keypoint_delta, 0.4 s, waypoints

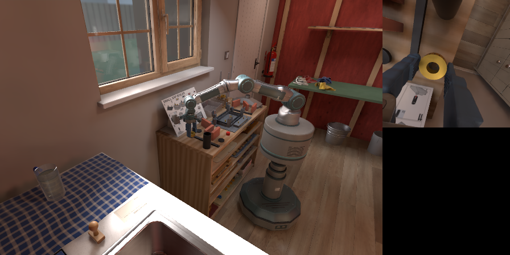R -8 750 1260, -2 100 0, -59 -1 -80, 55. Base. Camera 822, 0 48 88, 100 -1 0

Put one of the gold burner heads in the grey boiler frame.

R501478502496500492508501508 B500500500
